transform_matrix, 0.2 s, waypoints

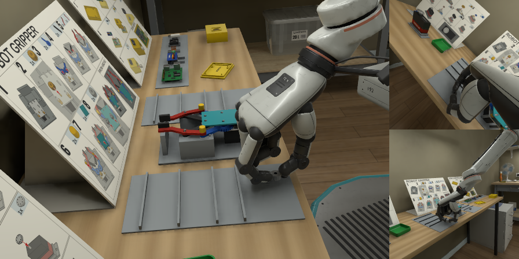R 612 193 814, 3 -1 -100, 100 -4 3, 3, tips 24 48 154, 26 82 157, 9 63 92, -14 59 82, -31 59 74. Camera 914 695 1255, -28 -82 -50, -93 36 -9
matrix: 0.036 0.999 0.030 0.612 0.999 -0.036 -0.010 0.193 -0.009 0.030 -1.000 0.814; gripper: 0.003; thumb: 0.024 0.048 0.154; index: 0.026 0.082 0.157; middle: 0.009 0.063 0.092; ring: -0.014 0.059 0.082; little: -0.031 0.059 0.074

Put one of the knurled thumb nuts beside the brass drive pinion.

matrix: -0.039 0.999 0.028 0.610 0.999 0.039 0.000 0.178 -0.001 0.028 -1.000 0.827; gripper: 0.000; thumb: 0.025 0.051 0.153; index: 0.027 0.080 0.156; middle: 0.009 0.062 0.092; little: -0.030 0.058 0.074
